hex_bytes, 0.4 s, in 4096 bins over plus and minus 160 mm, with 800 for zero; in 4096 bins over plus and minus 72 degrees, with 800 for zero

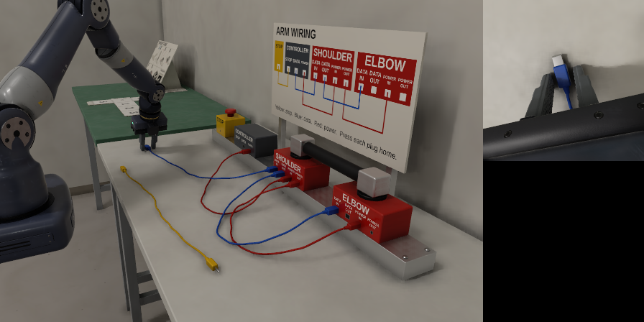R -327 452 1328, -19 94 29, 85 0 53, 29. Base. Camera 467, 0 36 93, 100 0 0

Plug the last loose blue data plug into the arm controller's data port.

7FC7FE8018087FE7F3FFF800800800
